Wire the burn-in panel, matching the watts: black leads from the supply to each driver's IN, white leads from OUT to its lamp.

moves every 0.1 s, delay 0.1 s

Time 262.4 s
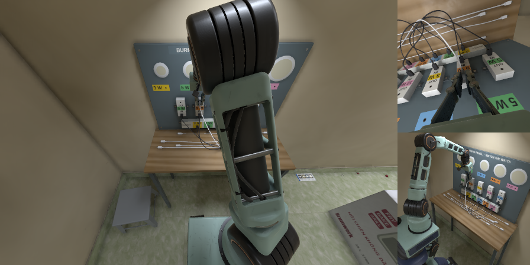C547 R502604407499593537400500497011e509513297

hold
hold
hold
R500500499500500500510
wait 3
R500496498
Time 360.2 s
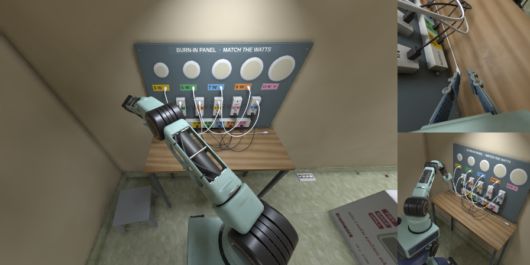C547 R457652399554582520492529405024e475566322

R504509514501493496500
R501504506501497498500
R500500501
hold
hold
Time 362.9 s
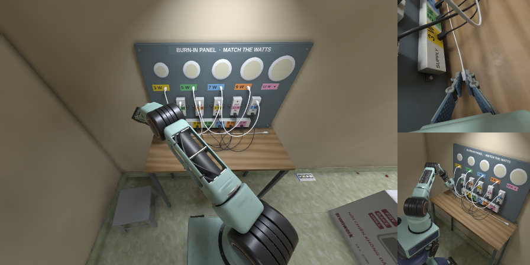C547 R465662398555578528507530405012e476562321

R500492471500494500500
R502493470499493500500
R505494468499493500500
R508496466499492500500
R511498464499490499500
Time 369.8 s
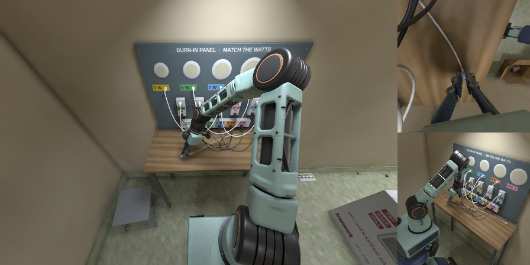C547 R480660360465593487534500406011e547534326

R520467490500513498500
R524468491500516498500
R528471494500518499500
R531474498499518500500
R535476502499517500500
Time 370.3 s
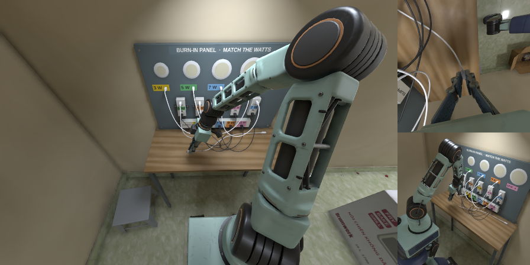C547 R492643356465594499506501400011e550517307

R535477504499517500500
R536477504500518500500
R537477504500518500500
R537478504500517500500
R537478505499517500500
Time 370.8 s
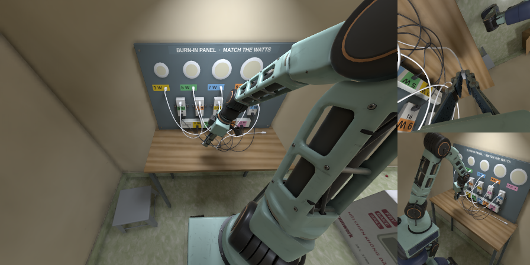C547 R512630358466593510472501404011e551508288

R537478505499518500500
R536478505500518500500
R536478505500517500500
R535479506500517500500
R531480509500518500500
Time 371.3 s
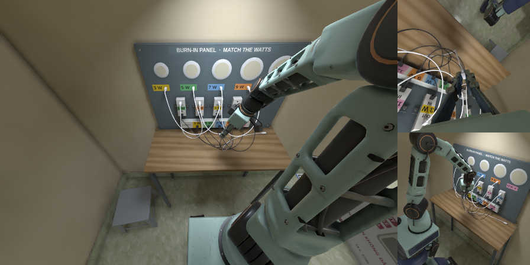C547 R533618360470593521442500419011e545503275

R526482512500518500500
R521484516500518500500
R516486519500517500500
R512488522500518500500
R508489525501518500500
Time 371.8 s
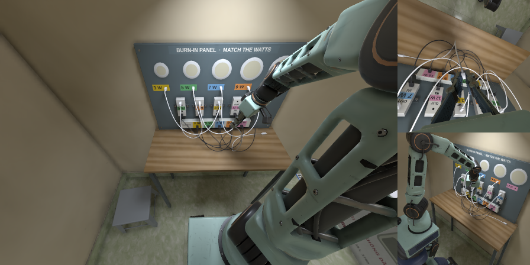C547 R545608369479593530418499443011e543502272

R504491528501518499500
R501492530501518500500
R498494531501518500500
R498494531501517500500
R499495530501516500500
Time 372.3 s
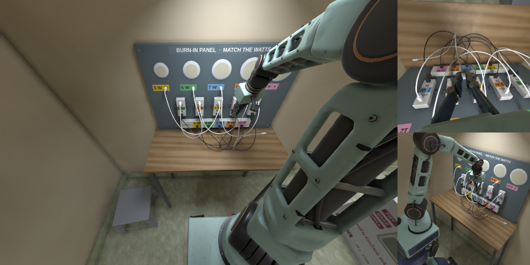C547 R546604385490593536403500474011e545504278

R503496529501516500500
R511499524501513500500
R517502519500509500500
R521504516
R521505514
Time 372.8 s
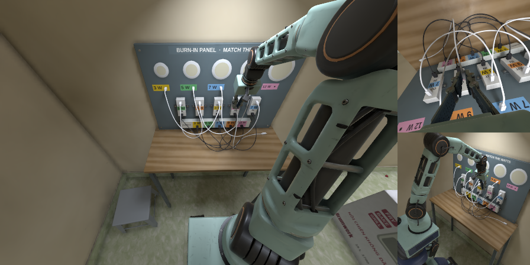C547 R552603398499593537400500497011e548507289

R513503513
R503501512501501500500
R499500507
hold
hold
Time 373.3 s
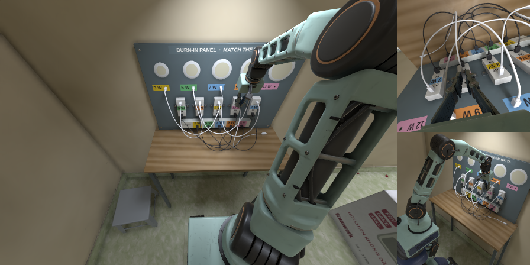C547 R556604404499593538400500498011e551510295

R500500500
R500500501
R501500503
R502500506
R501500508
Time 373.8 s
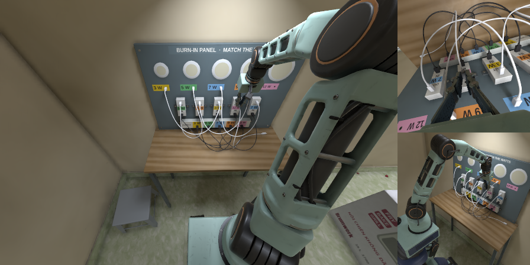C547 R556604405499593538400500498011e551511295

R500500509
R500500510
R500500509
R500500508
R499501507
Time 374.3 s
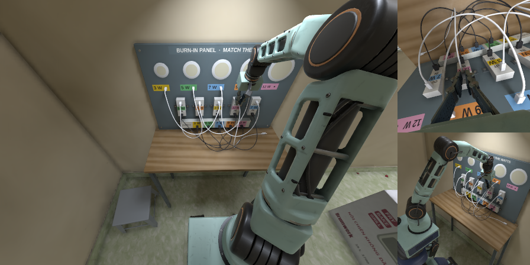C547 R557604408499593537400500498011e552513299

hold
hold
R499501509
R499501512
R499501514
R499501515
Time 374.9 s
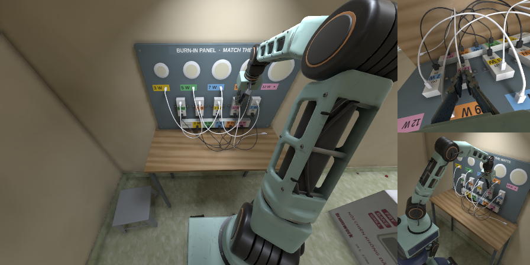C547 R557604410499593536400500498011e553514301

R499501513
hold
hold
R499501512
R499501506
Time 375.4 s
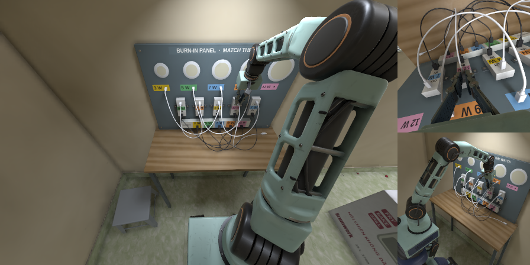C546 R557604410499593535400500498011e553514303

R499501500
R499501499
R499501499
hold
hold
R499500499499500500510
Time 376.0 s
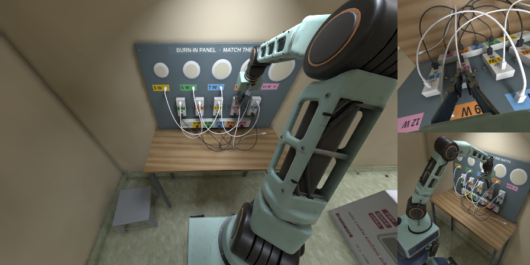C547 R557604409499592538400500498011e552513299

hold
hold
hold
R501496498
R501488495
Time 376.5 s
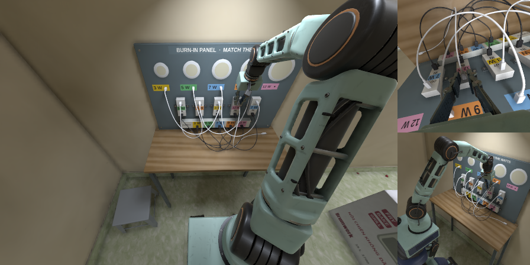C547 R556604409499593537400500498021e552513299

R498481490500502500500
R493479484500505500500
R488484479500509500503
R483491476499514500500
R481498475499517500505
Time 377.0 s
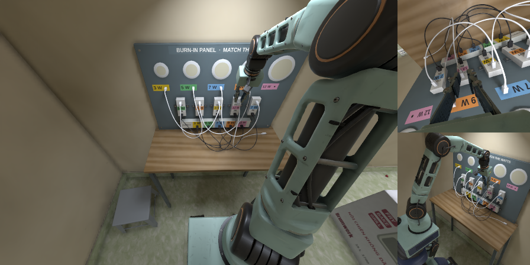C547 R553595401503593538400500508023e547508291

R482501475499517500500
R488502475499517501500
R495504475499516501500
R504507475499515500500
R511509476500515499500
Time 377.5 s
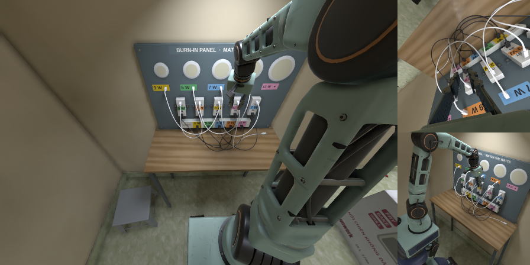C547 R547597385515593533409500542026e538503279

R520512476500514499503
R527514477500512500500
R534515478501511499500
R540517479501511499500
R541518483501510499500
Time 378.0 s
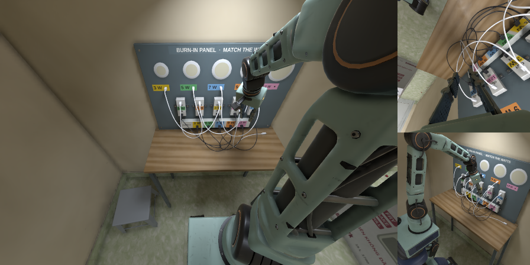C547 R561604374523592531420500561029e537502274

R540520489500508499500
R538522495500506499500
R537523501500505500500
R536524507500503500500
R537526513e524511528
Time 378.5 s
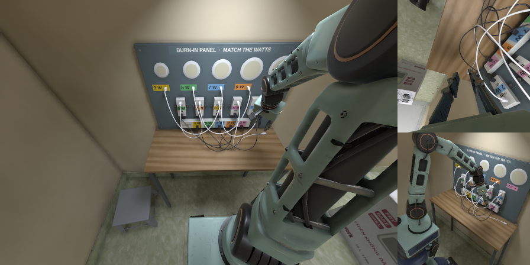C547 R582616370527592528429500571029e541503279

R535526519500500500500
R533527523
R532528525499499500500
R532528526
R528527526500499500500
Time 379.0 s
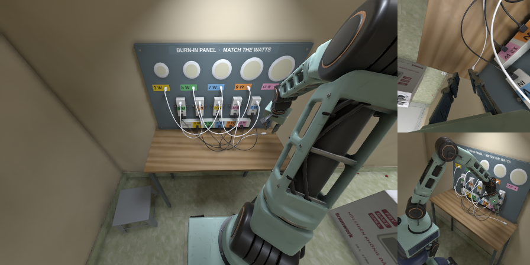C547 R601631382527593526429500570029e556512296

R522527528500500500500
R514525529501502500500
R508524530501503500500
R506523530501504499500
R505524530501504499500
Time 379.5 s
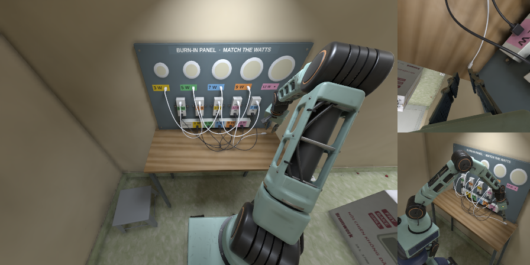C547 R611646397527593525431500573029e565527313

R503521526501504500500
R502515520500503500500
R501509513
R500504506
hold
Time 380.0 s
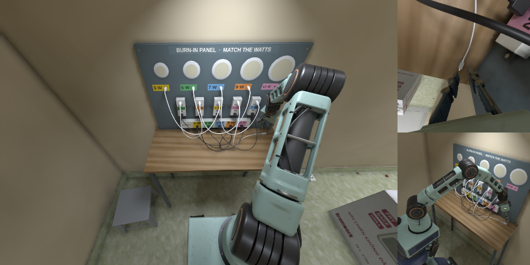C547 R612655408528593523435501576029e566539324

hold
hold
hold
hold
hold
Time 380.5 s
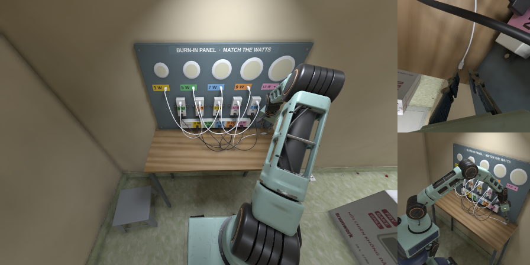C547 R613655408528593524435500576029e566540324

hold
hold
hold
R499505498500501500500
R498511497
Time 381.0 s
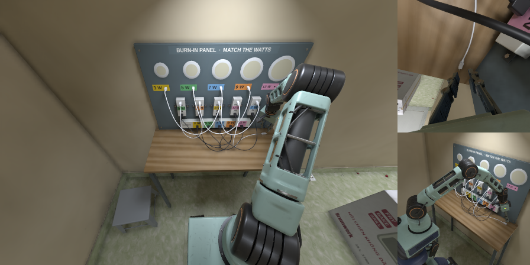C547 R612655408528593524435500576029e566540325

R498516496500502500500
R498518496
R498517497
R499514499e503506503
R500507500
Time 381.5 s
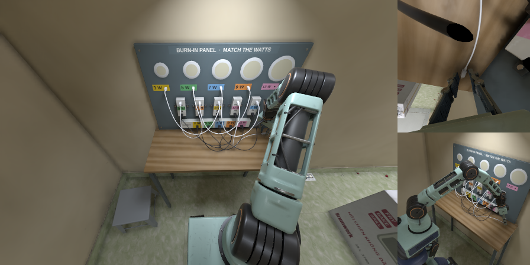C547 R612664406529593523437500577029e566543327

R501502500
hold
R500500500500500500471
hold
hold
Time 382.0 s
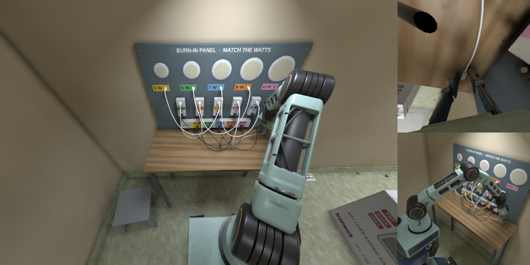C547 R612665406529593523437500577027e566544327

hold
hold
hold
hold
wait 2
R499494498
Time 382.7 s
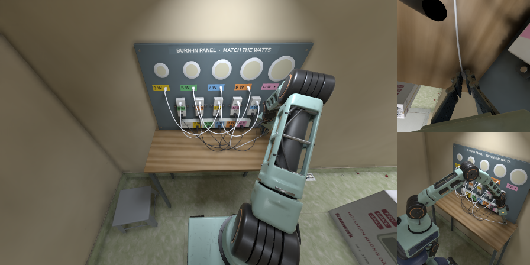C547 R612664406529593523437500577011e566543327

R499487494
R497480484500499501500
R494479473499498502500
R492482463497497503500
R489486455496496504500
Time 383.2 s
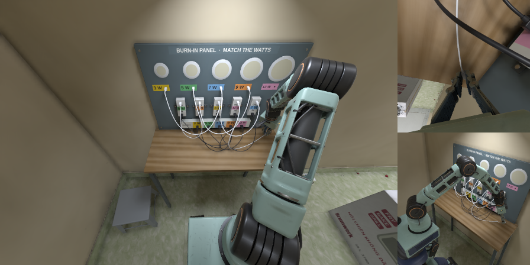C547 R609655395526594523434500576011e566532318

R488488452496496504500
R488487452496496504500
R488487453495495504500
R488486456495494504500
R487482463497493503500
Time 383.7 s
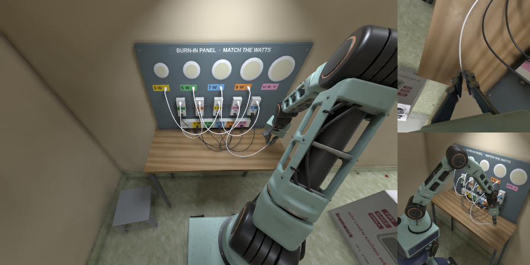C547 R602648369518597518428500569011e565518300

R487477472498491502500
R487471481499488501500
R487467490500486501500
R486463497501485500500
R487461504502484499500
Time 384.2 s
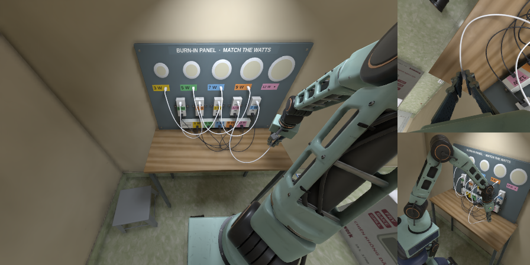C547 R595631360513597522414500551011e559508282

R490461510502485499500
R494461516502487499500
R498463521502490499500e499499492
R502465526503492500500e504501498
R507469530503495500500e508504506
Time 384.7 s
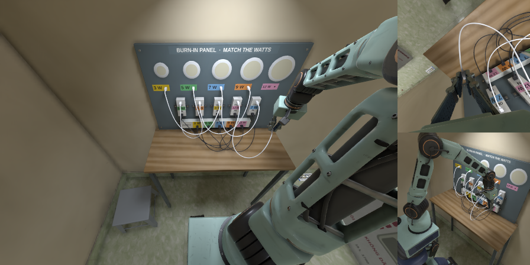C547 R592612367510596528405500532011e555505276

R509469536502497499500
R512472537502497499500
R513474538503496499500
R514474537503494500500
R514476536503491500500
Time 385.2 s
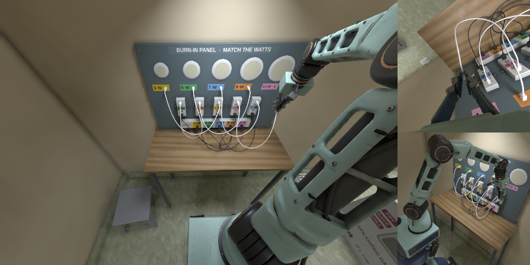C547 R598596387508594532403500524011e562509283

R513479534503487499500
R512481532503485499500
R510485530502487500500
R508489528502491500500
R504495523502495499500
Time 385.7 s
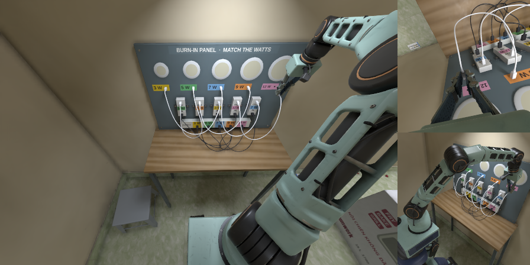C547 R604586405499593536400499500011e573519296

R500498515
R499499507
R500500502500500500500
hold
hold
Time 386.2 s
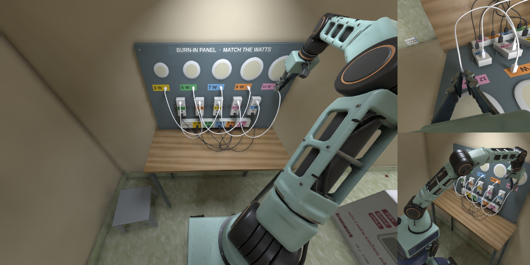C547 R605585410499593537400500497011e575524302

hold
hold
R502500503
R503500506
R502500509
R500500510
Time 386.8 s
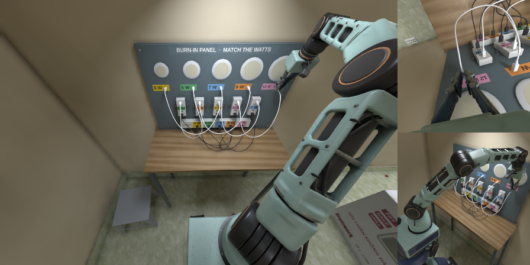C547 R606585412499593537400500497011e576527305

R499500510
R500500509
R500500508
hold
R500501504
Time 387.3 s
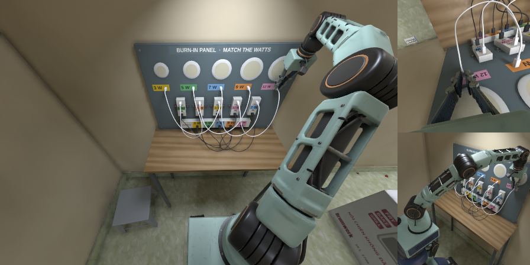C547 R606585415499593536400500497011e576530309

hold
hold
R500501507
R500501510
R500501511
R500501512
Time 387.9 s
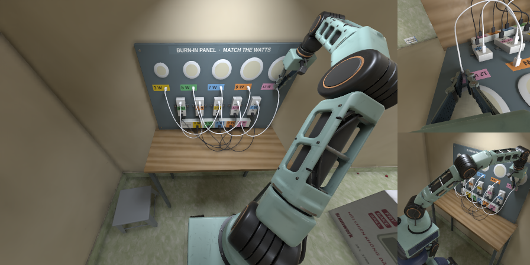C547 R606584416499593536400500497011e576531310

R500501512
R500501512
hold
R500501511
R500501505
R500501499
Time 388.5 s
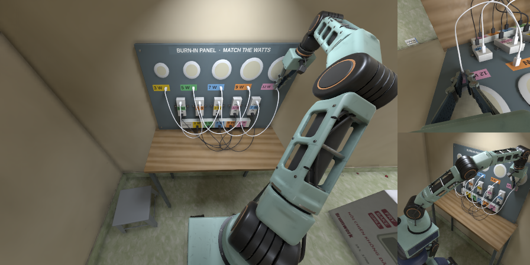C546 R606584417499594534400499497011e576532313

R500501498
hold
R500500499
hold
R500500499500500500510
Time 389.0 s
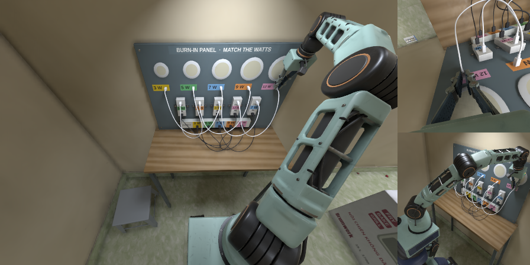C547 R605585416499593537400500497011e576529308

hold
R500500499
hold
R500498499
R500491497
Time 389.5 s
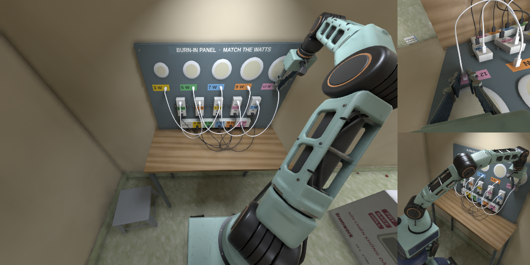C547 R605585415499593537400500497021e576529307

R500483492
R501478483
R501477474e499483477
R500482467e498479468
R498490462500500500508
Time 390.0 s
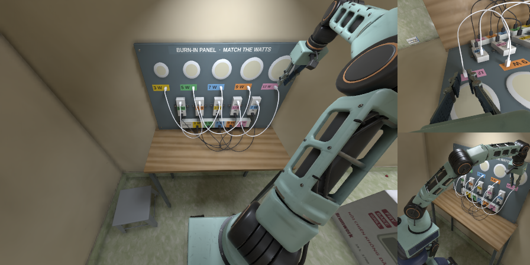C547 R606575406499593538400500498021e575523301

R491495461499500501500
R484497462499500501519
R475500465499500500500
R467502466498500500523
R462503468
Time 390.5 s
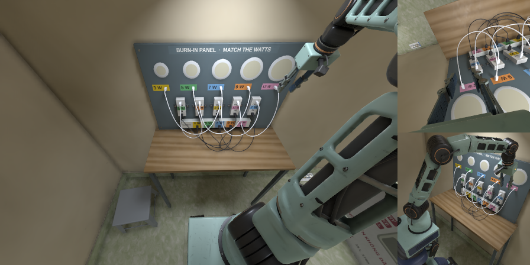C547 R597573386499593537400500498044e565509281

R462504469498500500524
R461504467
R461503468498500501516
R469503474
R479503483498499501500
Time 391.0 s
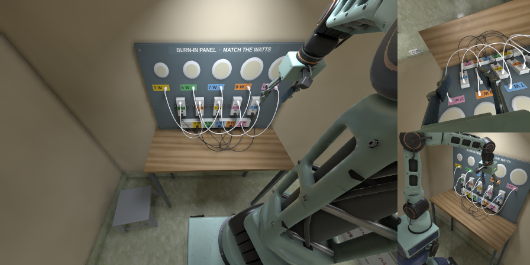C547 R576575369500593536400500498080e540501266

R489502491
hold
R501500500499500500500
hold
hold
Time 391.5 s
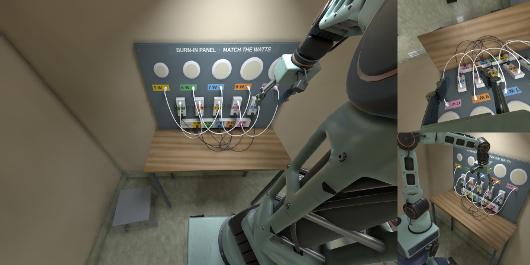C547 R572576365499594534400500498080e532501263

hold
hold
hold
hold
hold
